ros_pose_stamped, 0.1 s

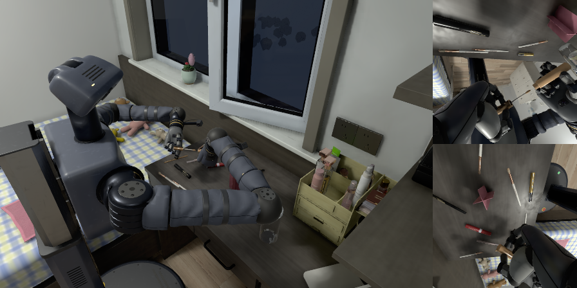R 481 61 170, 43 84 -34, -36 -19 -91, 3, tips 18 33 106, 18 58 108, 7 45 63, -10 43 56, -22 41 51. L 358 111 204, -43 -84 34, 34 20 92, 4, tips 17 -33 106, 18 -59 107, 6 -45 63, -10 -42 56, -22 -42 51. Base. Camera -37 -742 880, 46 68 -57, 83 -56 0
right_pose: {position: {x: 0.4808, y: 0.0608, z: 0.1701}, orientation: {x: -0.767, y: 0.285, z: -0.067, w: 0.571}}
right_gripper: {position: 0.0034}
right_thumb: {thumb_x: 0.0177, thumb_y: 0.0333, thumb_z: 0.1062}
right_index: {index_x: 0.0183, index_y: 0.0583, index_z: 0.1079}
right_middle: {middle_x: 0.0065, middle_y: 0.0450, middle_z: 0.0628}
right_ring: {ring_x: -0.0100, ring_y: 0.0425, ring_z: 0.0559}
right_little: {little_x: -0.0216, little_y: 0.0413, little_z: 0.0511}
left_pose: {position: {x: 0.3583, y: 0.1107, z: 0.2042}, orientation: {x: 0.571, y: -0.073, z: -0.277, w: 0.770}}
left_gripper: {position: 0.0036}
left_thumb: {thumb_x: 0.0174, thumb_y: -0.0332, thumb_z: 0.1060}
left_index: {index_x: 0.0183, index_y: -0.0589, index_z: 0.1073}
left_middle: {middle_x: 0.0064, middle_y: -0.0449, middle_z: 0.0626}
left_ring: {ring_x: -0.0099, ring_y: -0.0422, ring_z: 0.0562}
left_little: {little_x: -0.0218, little_y: -0.0416, little_z: 0.0512}
base: {forward: 0.0000, left: 0.0000, turn_left: 0.000}

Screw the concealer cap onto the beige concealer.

right_pose: {position: {x: 0.4812, y: 0.0605, z: 0.1702}, orientation: {x: -0.767, y: 0.285, z: -0.067, w: 0.571}}
right_gripper: {position: 0.0000}
right_thumb: {thumb_x: 0.0181, thumb_y: 0.0389, thumb_z: 0.1037}
right_index: {index_x: 0.0193, index_y: 0.0519, index_z: 0.1045}
right_middle: {middle_x: 0.0065, middle_y: 0.0450, middle_z: 0.0627}
right_ring: {ring_x: -0.0104, ring_y: 0.0421, ring_z: 0.0563}
right_little: {little_x: -0.0209, little_y: 0.0404, little_z: 0.0518}
left_pose: {position: {x: 0.3648, y: 0.1065, z: 0.2020}, orientation: {x: 0.571, y: -0.073, z: -0.275, w: 0.770}}
left_gripper: {position: 0.0000}
left_thumb: {thumb_x: 0.0177, thumb_y: -0.0386, thumb_z: 0.1035}
left_index: {index_x: 0.0192, index_y: -0.0527, index_z: 0.1043}
left_middle: {middle_x: 0.0064, middle_y: -0.0450, middle_z: 0.0626}
left_ring: {ring_x: -0.0102, ring_y: -0.0416, ring_z: 0.0565}
left_little: {little_x: -0.0214, little_y: -0.0415, little_z: 0.0511}
